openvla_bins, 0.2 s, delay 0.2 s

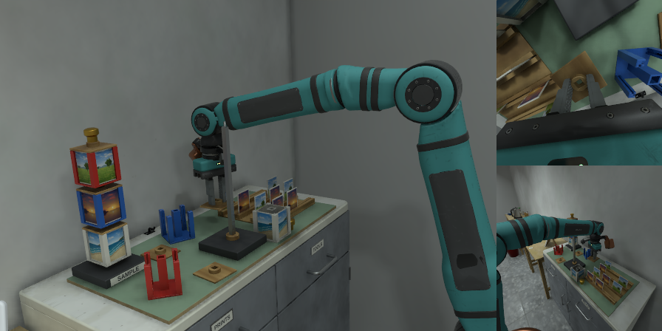R -86 93 1328, 6 96 26, -80 20 -57, 26. Camera 520, -6 -96 -26

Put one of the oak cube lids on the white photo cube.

161 127 109 128 132 130 0
